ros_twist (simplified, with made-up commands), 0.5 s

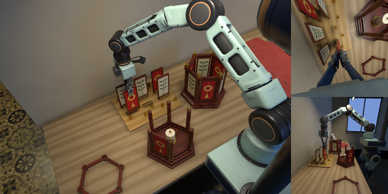R 582 230 208, 0 1 -100, -100 0 0, 5. Base. Camera -135 446 984, 61 -25 -75, -48 -87 -10

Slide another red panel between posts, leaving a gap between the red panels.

twist: {linear: {x: -0.203, y: -0.101, z: 0.028}, angular: {x: 0.00, y: 0.00, z: 0.00}}
gripper: {position: 0.000}
cmd_vel: {linear: {x: 0.000, y: 0.000}, angular: {z: 0.000}}
